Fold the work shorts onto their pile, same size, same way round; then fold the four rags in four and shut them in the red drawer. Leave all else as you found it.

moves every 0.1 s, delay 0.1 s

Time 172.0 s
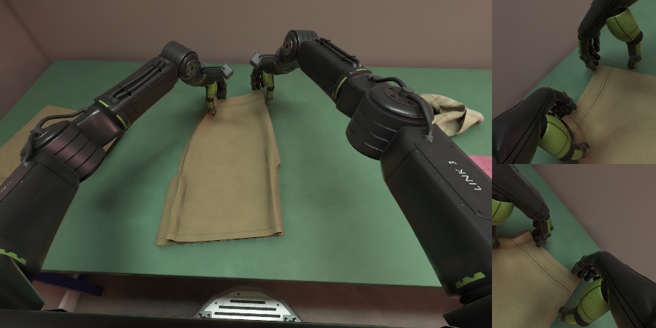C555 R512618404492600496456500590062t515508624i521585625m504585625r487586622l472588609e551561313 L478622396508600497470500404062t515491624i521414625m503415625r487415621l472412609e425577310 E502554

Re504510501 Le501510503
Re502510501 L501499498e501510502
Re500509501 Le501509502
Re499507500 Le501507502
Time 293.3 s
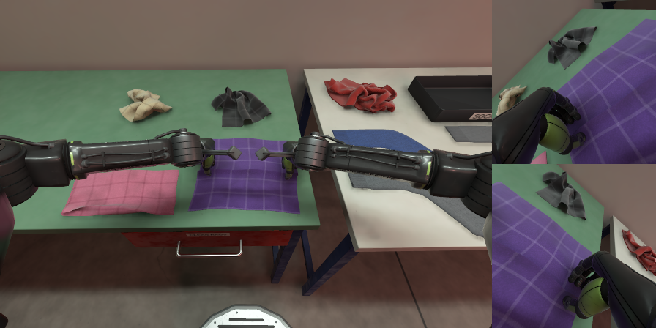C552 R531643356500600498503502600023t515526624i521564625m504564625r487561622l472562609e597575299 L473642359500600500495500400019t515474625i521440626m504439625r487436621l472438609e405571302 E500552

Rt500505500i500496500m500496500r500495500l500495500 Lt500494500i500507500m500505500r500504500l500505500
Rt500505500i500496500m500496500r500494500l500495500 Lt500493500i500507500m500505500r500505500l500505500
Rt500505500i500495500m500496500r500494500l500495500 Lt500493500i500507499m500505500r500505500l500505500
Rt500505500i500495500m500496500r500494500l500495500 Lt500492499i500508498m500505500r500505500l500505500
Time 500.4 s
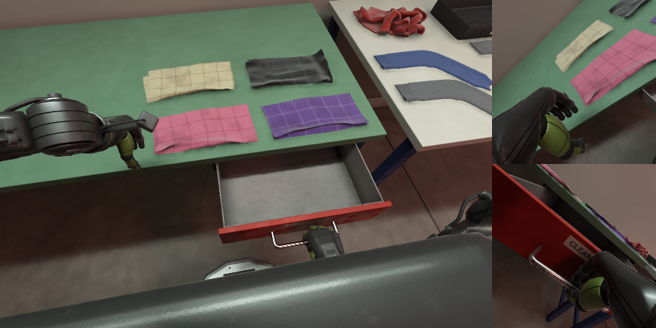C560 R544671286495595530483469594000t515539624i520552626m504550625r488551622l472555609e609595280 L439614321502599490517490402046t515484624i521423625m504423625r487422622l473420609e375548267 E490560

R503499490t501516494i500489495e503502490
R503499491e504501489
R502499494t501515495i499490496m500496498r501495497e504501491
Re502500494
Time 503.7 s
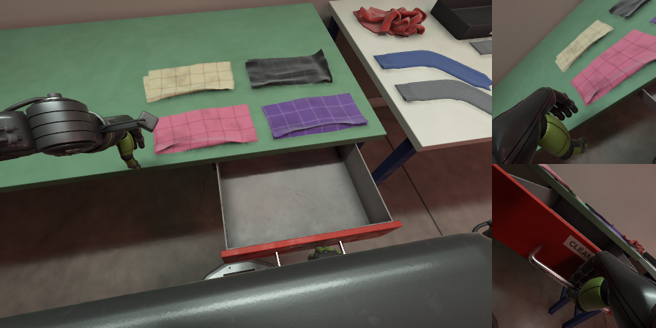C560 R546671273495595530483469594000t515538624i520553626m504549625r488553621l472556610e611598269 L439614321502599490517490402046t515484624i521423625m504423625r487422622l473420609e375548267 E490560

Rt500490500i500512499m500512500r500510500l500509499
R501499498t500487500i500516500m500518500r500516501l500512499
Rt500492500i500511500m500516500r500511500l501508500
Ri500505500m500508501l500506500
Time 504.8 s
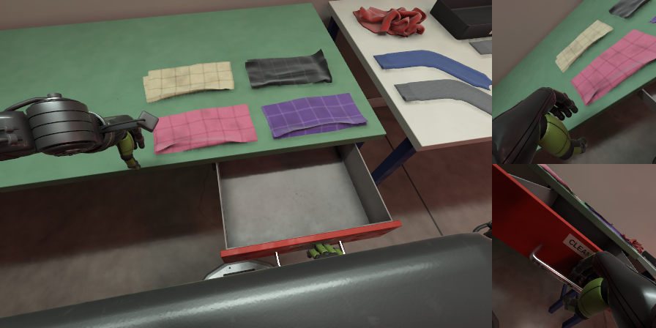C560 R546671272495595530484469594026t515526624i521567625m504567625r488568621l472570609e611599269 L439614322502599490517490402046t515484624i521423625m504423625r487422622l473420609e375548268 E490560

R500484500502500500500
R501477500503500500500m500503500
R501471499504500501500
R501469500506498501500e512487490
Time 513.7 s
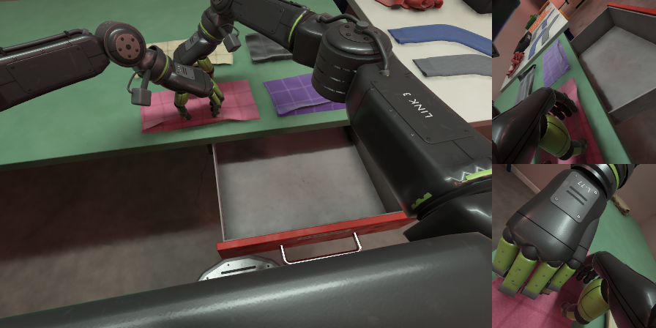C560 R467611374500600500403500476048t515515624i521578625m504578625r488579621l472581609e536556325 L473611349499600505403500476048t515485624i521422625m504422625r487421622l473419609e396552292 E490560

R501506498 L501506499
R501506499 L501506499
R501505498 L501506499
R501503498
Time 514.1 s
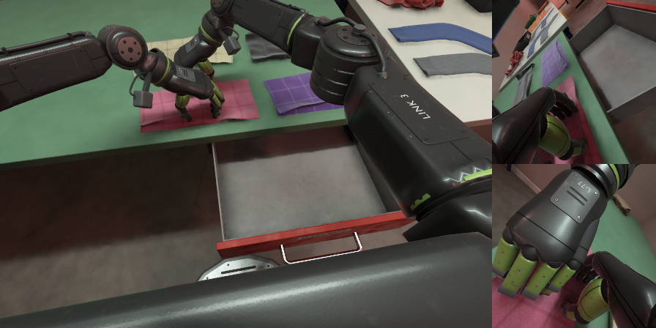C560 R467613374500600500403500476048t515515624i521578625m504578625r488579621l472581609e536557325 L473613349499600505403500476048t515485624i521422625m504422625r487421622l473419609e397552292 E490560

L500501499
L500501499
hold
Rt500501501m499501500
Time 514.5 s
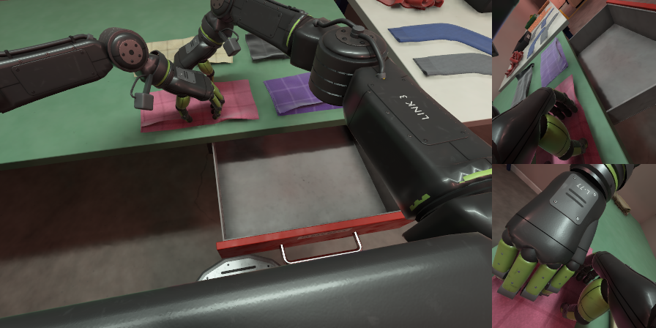C560 R467613374500600501403500476048t515515624i521578625m504578625r488579621l472581609e536557325 L473614350499600505403501476048t515485624i521422625m504422625r487421622l473419609e396552292 E490560

Rt500506500i500495500m500495500r500495500l500495500 Lt500495500i500505500m500505500r500505500l500505500
R501502499
R501502499l500495500 Lt500495500m500505500r500505500l500505500
Rt500505500i500495500m500495500r500496500l500495500 Lt500496500i500505500m500505500r500505500l500505500
Ri500495500m500495500r500496500l500495500 Lt500496500i500505500m500505500r500506500l500505500
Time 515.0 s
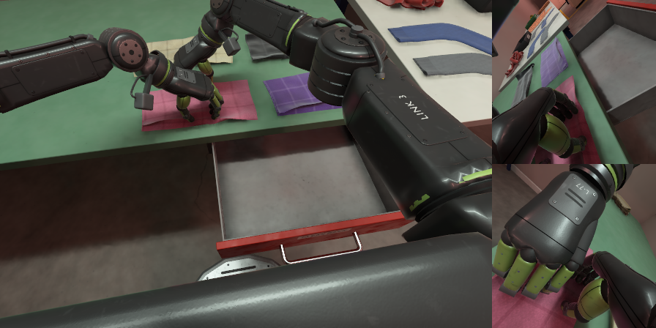C560 R467613374500600501403500476040t515519624i521573625m504573625r488574621l473575609e535557325 L473614350499600505403501476039t515480624i521425625m504427625r487426622l473425609e396552292 E490560

Rt500499500m500495500r500496500l500495500 Li500505500m500505500r500506500l500505500
Ri500495500m500495500r500496500l500495500 Lt500496500i500505500m500505500r500506500l500505500
Ri500495500m500495500r500496500l500495500 Lt500496500i501505500m500505500r500506500l500505500
Ri500495500m500495500r500496500l500495500 Lt500496500i501505500m500505500r500506500l500505500
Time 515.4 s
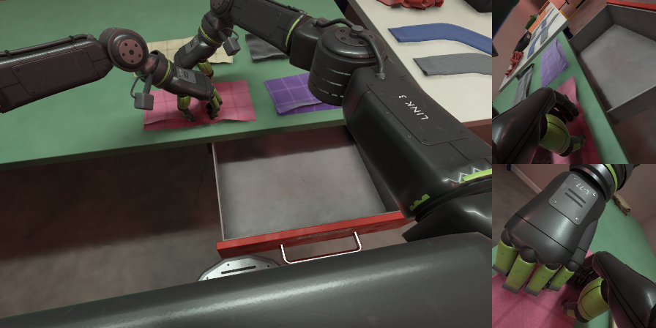C560 R467613374500600501403500476033t515519624i521567625m504567625r488569621l473569609e535557325 L473614350499600505403501476029t515476624i520430625m504433625r487434622l472431609e397552292 E490560

Ri500495500m500495500r500496500l500495500 Lt500496500i500505500m500505500r500506500l500505500
Ri500495500m500495500r500496500l500495500 Lt500496500i500505500m500505500r500506500l500505500
Ri500495500m500495500r500496500l500495500 Lt500495500i500506500m500505500r500506500l500505500
Ri500495500m500495500r500496500l500495500 Lt500495500i500506500m500505500r500506500l500505500
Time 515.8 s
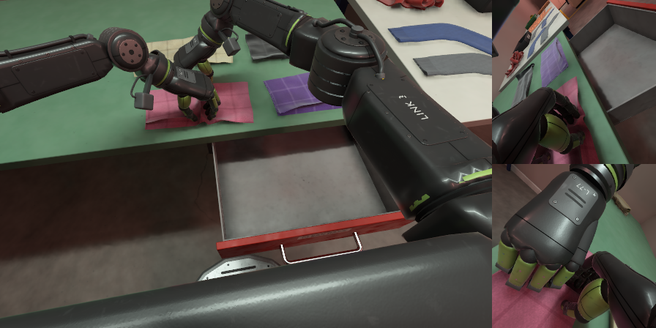C560 R467613374500600500403500476027t515519624i521560625m504560625r488564621l473562609e535557325 L473614350499600505403501476018t515471624i521437626m504440626r487442622l472438609e397552292 E490560

Ri500495500m500495500r500496500l500495500 Lt500495500i500506500m500506500r500506500l500505500
Ri500495500m500495500r500496500l500495500 Lt500495500i500506500m500506500r500506500l500505500
Ri500494500m500495500r500496500l500495500 Lt500494500i500506500m500506500r500506499l500505500
Ri500494500m500495500r500496500l500495500 Lt500494500i500507500m500506500r500506499l500505500
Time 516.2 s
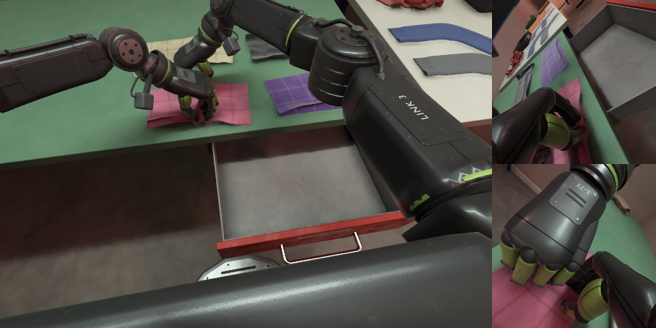C560 R467613374500600500403500476021t516519624i521554626m504554625r488559621l472556609e535557325 L473614350499600505403501476008t515467625i521443626m504446626r487449622l472444609e397552292 E490560

Ri500494499m500495500r500496500l500495500 Lt500493499i500507499m500506499l500505500
Ri500494498m500495500r500496500l500495500 Lt500492499i500508498m500507499l500505500
Rm500495500r500496500l500496500 Lt500494499i500505499m500503499
Rt499508500m500501500r500492500 Lt501489497i500507498m501503498
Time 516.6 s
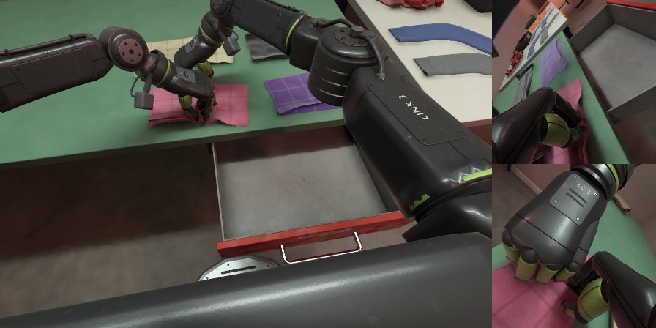C560 R467613374500600500403500476014t516519624i521548624m504549625r488555621l472551609e535557325 L473614350499600506403501476003t515466626i521446626m503449627r487453621l472450609e397552292 E490560

Rt500513499i499497499m500500499 Lt501485495i500509497m501505497
Rt500513498m500500499 Lt501485496
R502501499t500511498i499496499m500497499
hold
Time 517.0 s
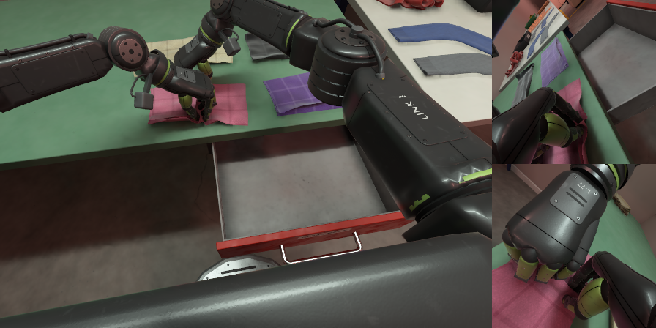C560 R467613374500600500403500476004t517528623i521546624m504548624r488547621l472549609e535557325 L473614350499600505403500476001t515465625i522447626m504449626r487453621l472451609e397552292 E490560

Rt499507499
Rt499508499m500497500
hold
Rt499509498m500497499
hold
Rt499509498
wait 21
Rt499514496i500494497m501496498 Lt502482494i498511496m501506497
Rt500517495i499492497m501495498 Lt502478492i498513495m501507497
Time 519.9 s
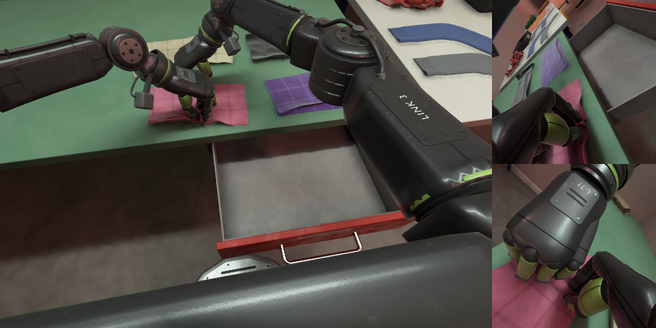C560 R467613374500600500403500476003t517529624i521545624m504547625r488547621l472549609e536557325 L473614350499600505403500476001t515464626i522447626m504449626r487453621l472451609e397552292 E490560

Rt500518495
hold
hold
hold
R501495498e500495500 L500495498
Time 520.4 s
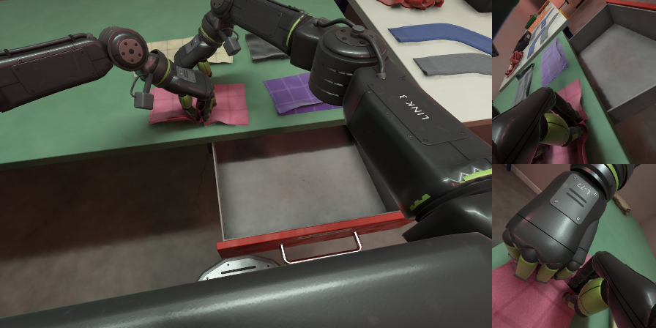C560 R467613374500600500403500476001t517531624i520547624m504546625r488547621l472549609e536557325 L473614350499600506403500476001t515464625i522447626m505449626r487453621l472451609e397552292 E490560

R501488498e501491501 L501488498
R501478498e503487502 L501478498
R501472497 L502471497
R501468497500501500500 L502467497
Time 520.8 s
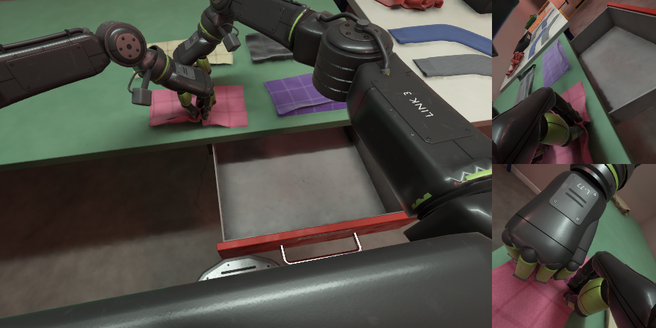C560 R467608373500600500403500476000t517531624i520547624m505546625r488547621l472549609e538553325 L473608349499600505403500476000t514463625i522448626m505449627r487453621l472451609e396548291 E490560

R502468497 L502467497500501500500
R503468497 L502468496
R502469497500501500500 L503469496500501500500
R503469496 L503469495500501500500
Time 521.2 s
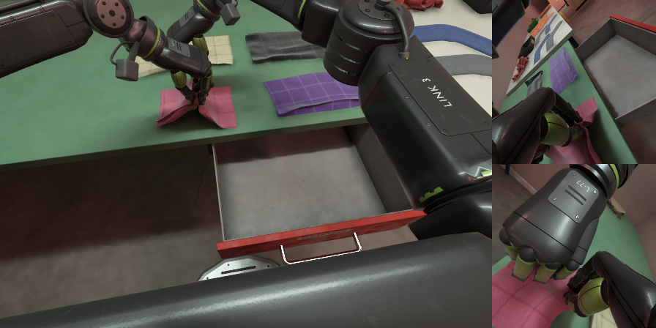C560 R467594373500600500403500477000t517531624i520547624m505546625r488547621l472549609e540546326 L473594348499600505403500477000t514463625i522448626m505449627r487453621l472451609e395543291 E490560

R504469496500501500500 L504468495
R505468496e504482499 L504468494499501500500e503484499
R505469496500501500500e504482499 L504470494499502500500e504484499
R505474496e503486498 L503476495
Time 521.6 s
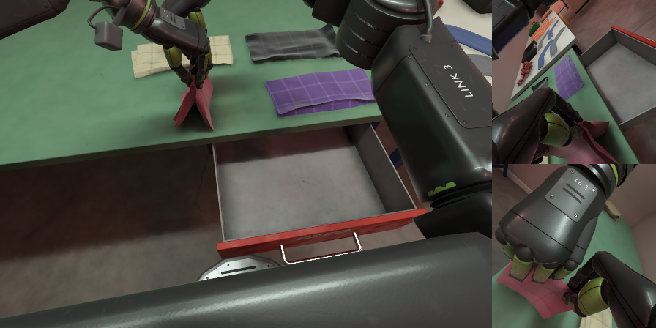C560 R469583372500600500402500479000t518531624i520547624m505546625r488547621l472549609e543541326 L474583347499600505402500478000t514463625i522448626m505449627r487453621l472451609e396538291 E490560

R504482497 L502482495
R503491499 L501490497
R501496500 L501496498
Lm500508496
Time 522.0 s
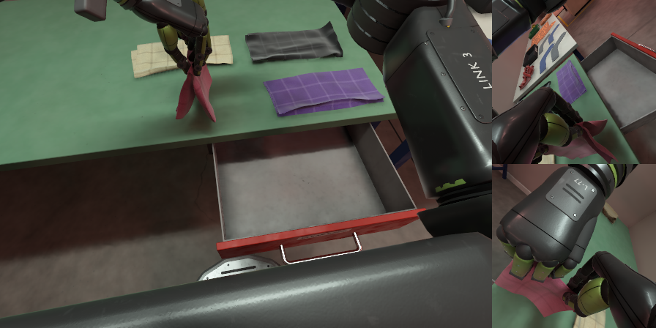C560 R470575371500600500402500479000t518531624i520547624m505546625r488547621l472549609e544536326 L475575346499600505402500480000t514463625i522448626m505449627r487452622l472451609e396534290 E490560

hold
hold
hold
hold
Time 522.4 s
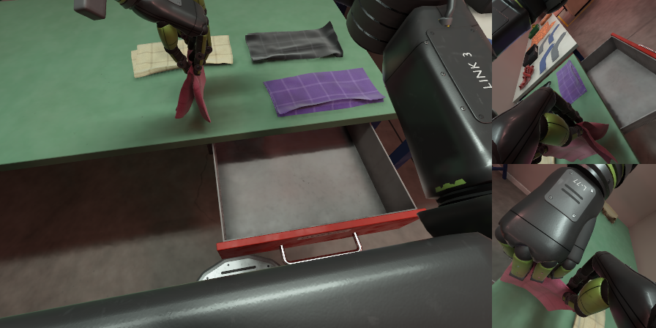C560 R470574371500600500402500479000t518531624i520547624m505546625r488547621l472549609e544536326 L475575345499600505402500480000t514463625i522448626m504449627r487452622l472451609e397534290 E490560

hold
hold
hold
hold
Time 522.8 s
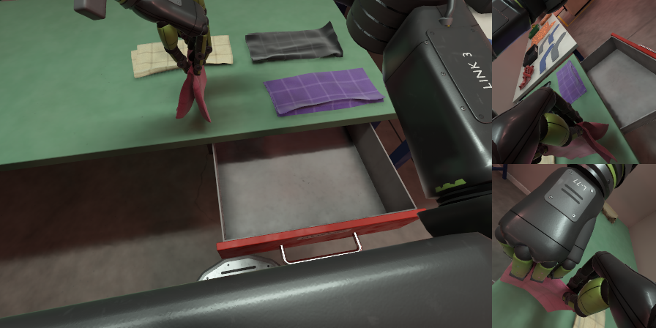C560 R470574371500600500402500479000t518531624i520547624m505546625r488547621l472549609e544536326 L475575345499600505402500480000t514463625i522448626m504449627r487452622l472451609e397534290 E490560

hold
hold
hold
hold
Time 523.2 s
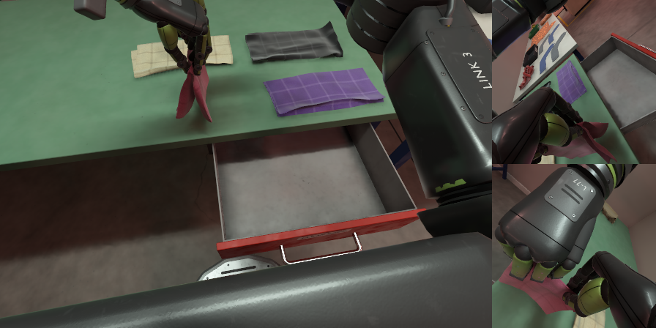C560 R470574371500600500402500479000t518531624i520547624m505546625r488547621l472549609e544536326 L475575345499600505402500480000t514463625i522448626m504449627r487452622l472451609e397534290 E490560

hold
hold
hold
hold
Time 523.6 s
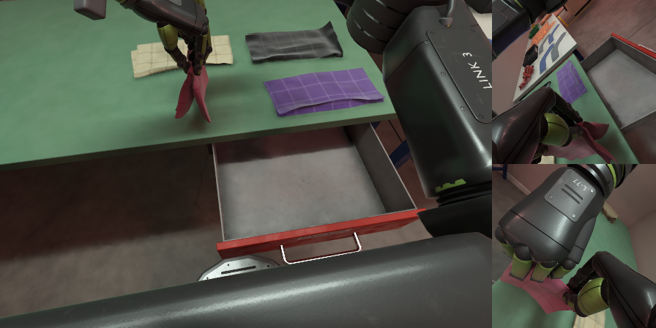C560 R470574371500600500402500479000t518531624i520547624m505546625r488547621l472549609e544536326 L475575345499600505402500480000t514463625i522448626m504449627r487452622l472451609e397534290 E490560

hold
hold
hold
hold
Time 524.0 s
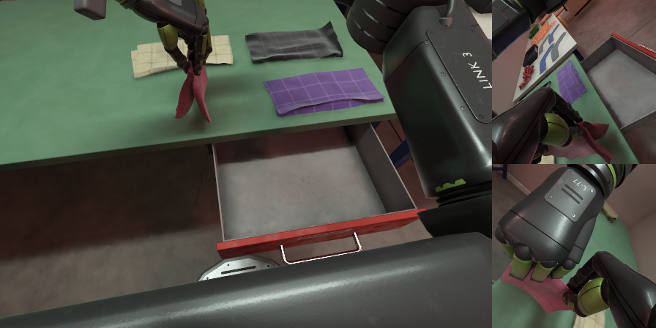C560 R470574371500600500402500479000t518531624i520547624m505546625r488547621l472549609e544536326 L475575345499600505402500480000t514463625i522448626m504449627r487452622l472451609e397534290 E490560

hold
hold
hold
hold
hold
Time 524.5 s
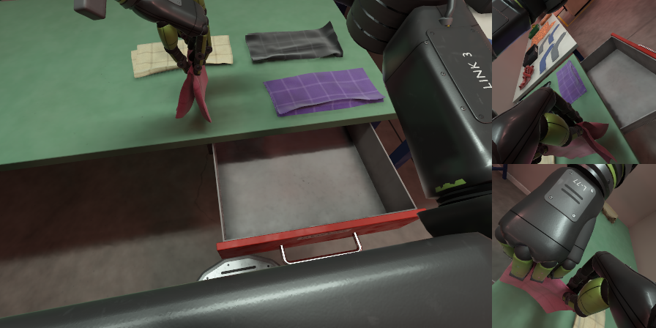C560 R470574371500600500402500479000t518531624i520547624m505546625r488547621l472549609e544536326 L475575345499600505402500480000t514463625i522448626m504449627r487452622l472451609e397534290 E490560

hold
hold
R506500494 L505500493
R511500487501501501500 L510500487
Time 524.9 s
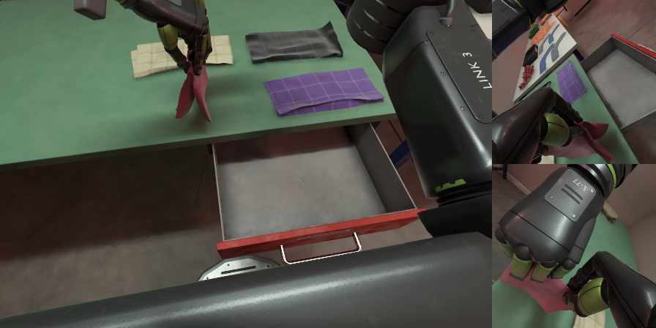C560 R470575370500600500402500479000t518531624i520547624m505546625r488547621l472549609e546536326 L476575344499600505402500480000t514463625i522448626m504449627r487452622l472451609e397534290 E490560

R517499480 L515499480501501500500
R520498475500501500500 L519499475
R521498472500501500500e537496497 L520499473500501500500e502491499
R521500472500501500500e536496495 L519499472e503491500
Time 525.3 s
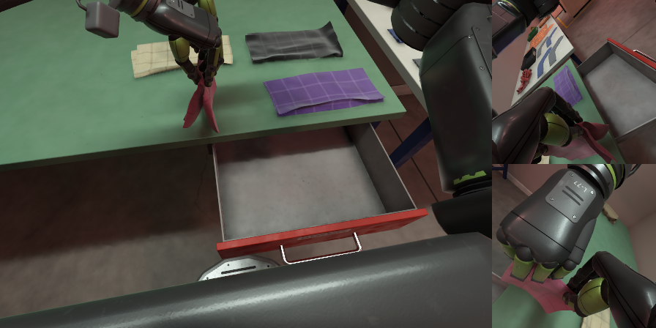C560 R478575360500600501402500481000t518531624i520547624m505546625r488547621l472549609e562535326 L483575335499600505402500481000t514463625i522448626m504449627r487453621l472451609e396531290 E490560

R520500472e533497494 L519499473500501500500e503493500
R520500472500501500500e530498493 L519500473500501500500
R520500472e530498491 L518500472500501500500
R519499471 L518499472500501500500
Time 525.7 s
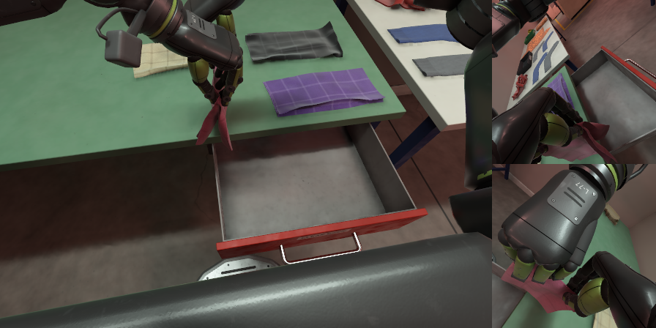C560 R487575348500600501402500483000t518531624i520547624m505546625r488547621l472549609e576533322 L491575323499600505402500482000t514463625i522448626m504449627r487453621l472451609e398528290 E490560

R520500469 L520501470
R521503467 L521503467
R521506465e529499486 L522506465
R521508465 L522507465
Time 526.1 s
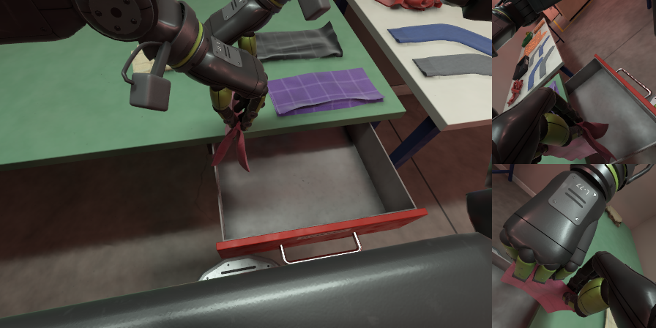C560 R494576336500600501402500483000t518531624i520547624m505546625r488547621l472549609e586533319 L498576311499600505401500483000t514463625i522448626m504449627r487453621l472451609e400525291 E490560

R520510467 L520510467
R517512472 L517512472e517490506
R511514480 L511514480
R506516488500500500500 L506516488500500500500
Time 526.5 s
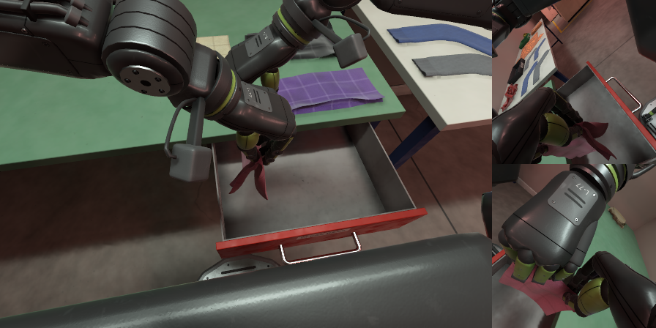C560 R502581323500600500402500483000t518531624i520547624m505546625r488547621l472549609e597534313 L506581298499600505401500483000t514463625i522448626m504449627r487453621l472451609e407520294 E490560

R502522495499501501500 L502522495500500501500
R500528498499500502500 L500528498500500502500
R499533500500500503500 L500533499500500503500
R499535499500500503500e502515500 L500536499500500503500
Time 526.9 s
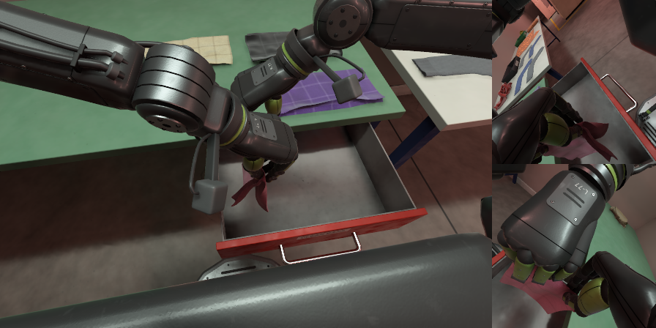C560 R503592321497600499401497483000t518531624i520547624m505546625r488547621l472549609e600540311 L507592296496600504401497483000t514463625i522448626m504449627r487453621l472451609e411523297 E490560

R498534499499500505500 L498535499499500504500
R496532499499500506500 L495532499499500506500
R490530498499500508500 L490530498499500508500e510508506
R485527497499500509500 L484528497499500509500
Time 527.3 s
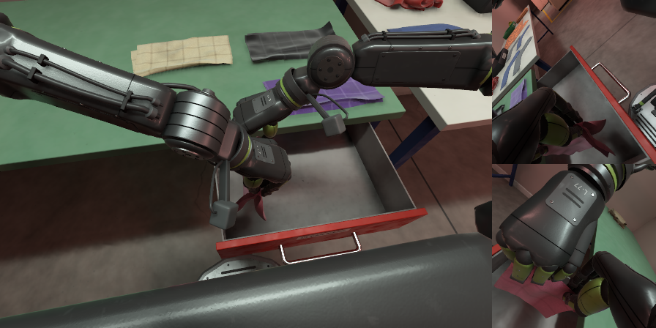C560 R501609321488599497402487483000t518531624i520547624m505546625r488547621l472549609e601550311 L505609296487599502402487483000t514463625i522448626m504449627r487453621l472451609e417531302 E490560

R484521496499500508500 L484521496499500508500
R487515496499500505500 L487515497499500505500
R493507498500500503500 L492507498500500503500
hold
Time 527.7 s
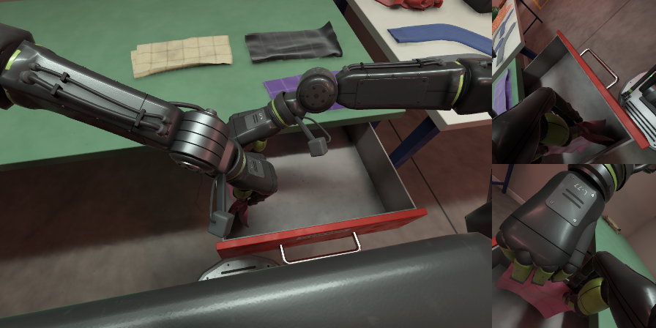C560 R496616320480598496404479483000t518531624i520547625m505546625r488547621l472549609e599556312 L500616295479598501404479484000t514463625i522448626m504449627r487453621l472451609e417533303 E490560

R499498499
L500499499
R499499499
hold
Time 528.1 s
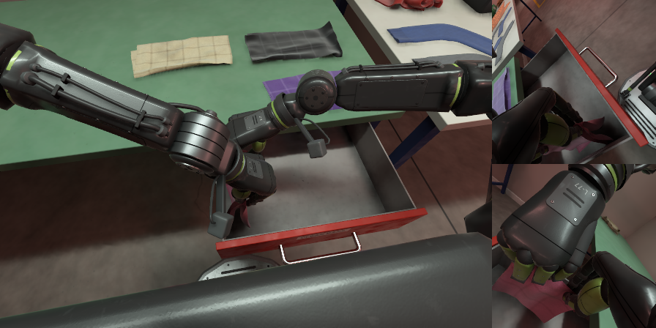C560 R495616320479598496404479483000t518531624i520547625m505546625r488547621l472549609e599557312 L499616295478598501404479484000t514463625i522448626m504449627r487453621l472451609e417533303 E490560

R498499499
R498499500 L499499499
R498499500
hold
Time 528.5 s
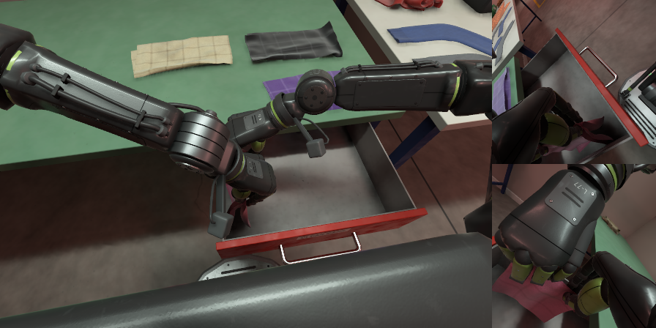C560 R495616320479598496404479483000t518531624i520547625m505546625r488547621l472549609e598557312 L499616295478598501404479484000t514463625i522448626m504449627r487453621l472451609e417533303 E490560

hold
hold
hold
hold
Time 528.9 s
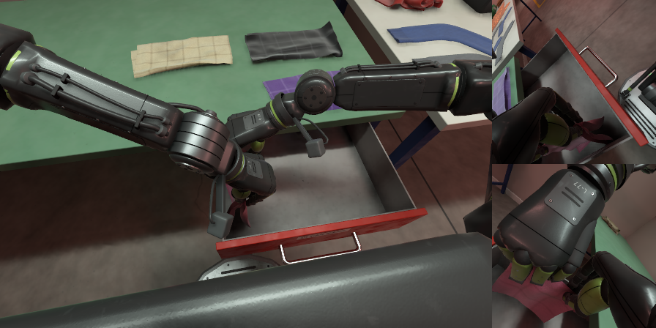C560 R495616320479598496404479483000t518531624i520547625m505546625r488547621l472549609e598557312 L499616295478598501404479484000t514463625i522448626m504449627r487453621l472451609e417533303 E490560

hold
hold
hold
hold
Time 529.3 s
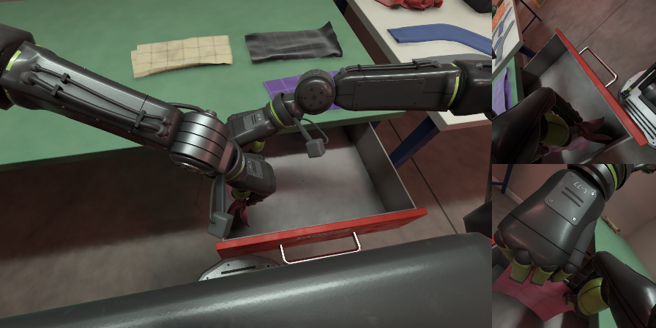C560 R495616320479598496404479483000t518531624i520547625m505546625r488547621l472549609e598557312 L499616295478598501404479484000t514463625i522448626m504449627r487453621l472451609e417533303 E490560

hold
hold
hold
hold
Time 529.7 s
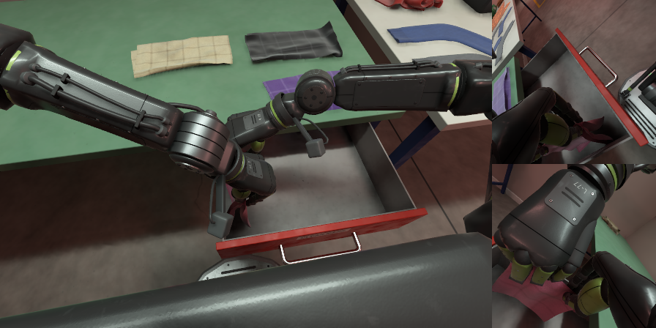C560 R495616320479598496404479483000t518531624i520547625m505546625r488547621l472549609e598557312 L499616295478598501404479484000t514463625i522448626m504449627r487453621l472451609e417533303 E490560

hold
hold
hold
R498505498500500503500 L498505499500500503500
R497511499499500506500 L497511498499500506500
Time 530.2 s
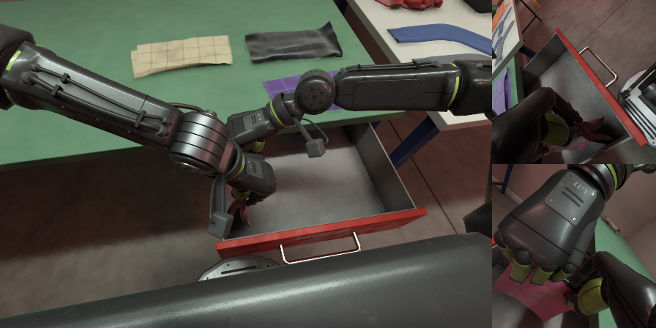C560 R495616320479598496404479483000t518531624i520547625m505546625r488547621l472549609e598557312 L499616295478598501404479484000t514463625i522448626m504449627r487453621l472451609e417533303 E490560

R501515500499500507500 L500515498499500507500
R506516501499501507500 L505516500499500507500
R514515502499501505500 L514514501499500505500
R521513503500500503500e515510484 L521512502499500503500
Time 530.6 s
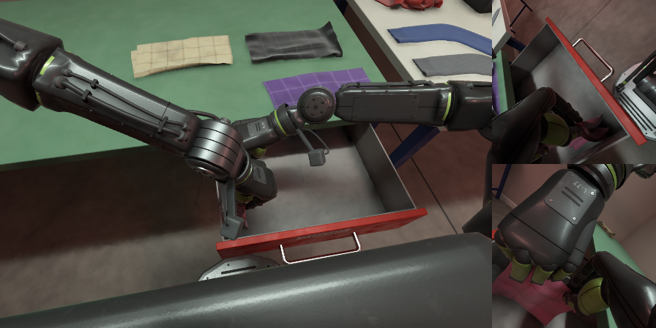C560 R496623320469595495407468484000t518531624i520547625m505546625r488547621l472549609e602567307 L500623295468595500407468484000t514463625i522448626m504449627r487453621l472451609e427537306 E490560

R523512503500500502500e514508484 L522512503500500502500
R521513503500500502500e512508485 L520513502500500502500
R519514503 L519514502e520516504
R518515503500500501500 L518515502500499501500e516526503
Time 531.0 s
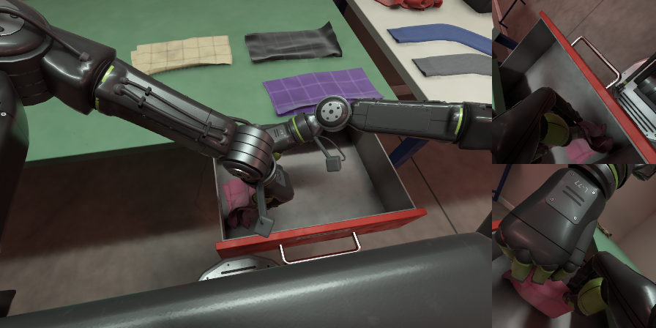C560 R505629321465593494408464484000t518531624i520547625m505546625r488547621l472549609e608570301 L509629297464593499408464485000t514463625i522448626m504449627r487453621l472451609e438542308 E490560

R518515503500500501500e504505493 L517515502500499501500e514531501
R518515502e506508489 L517514502500500501500e513531501
R518514503500500501500e506509488 L517514502e514530499
R519515503 L518514501500500501500e515530497
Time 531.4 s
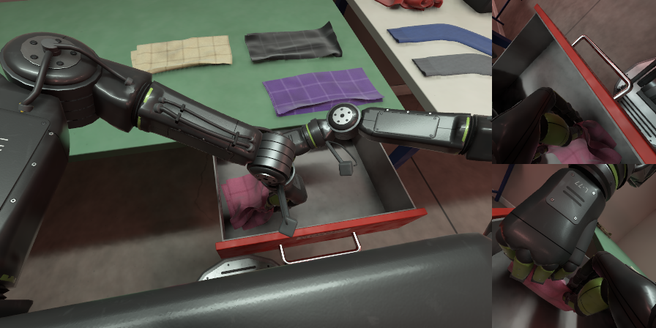C560 R512635323464593494408463484000t518532624i520547625m505546625r488547621l472549609e610572297 L516635298463593498409463484000t514463625i522448626m504449627r487453621l472451609e442552309 E490560

R518515503500500501500 L518514502500500502500e515529496
R518514503500500502500 L518514502e517529494
R519514503 L518514502500500501500e517527493
R518513503500500501500 L518513501500500501500e518524492
